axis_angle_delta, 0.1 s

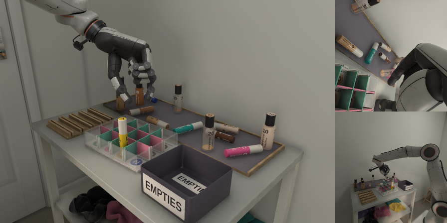R 605 65 953, -23 -51 -83, 91 -41 0, 20, tips 22 37 176, 22 95 177, 9 62 103, -14 57 92, -30 56 83. Base. Camera 115 -455 1200, 71 60 -38, 65 -76 1

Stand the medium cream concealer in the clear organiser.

position: 1.7 0.3 -0.8; rotation: 0.85 -0.39 0.35 10.1; gripper: 2.1; thumb: 0.0 -0.2 0.1; index: -0.1 0.1 0.0; middle: -0.1 0.0 0.2; ring: 0.0 0.0 0.2; little: 0.0 0.0 0.2
base: 0.0 0.0 0.0
